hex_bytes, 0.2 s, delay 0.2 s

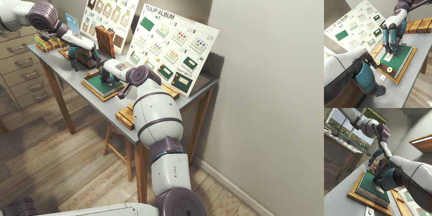R -207 533 713, -42 81 40, -59 -58 56, 0, tips 22 62 150, 35 69 156, 9 67 156. L -313 520 795, 1 100 0, -96 0 -28, 47, tips 22 -11 153, 22 -102 154, 9 -54 92. Base. Camera 578, 4 69 72, 100 -6 0

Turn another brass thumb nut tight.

800800800800800800FFF80080080080080080080080080088E7DD7FF8008008009858008008007FB7F37FF800800800800800800
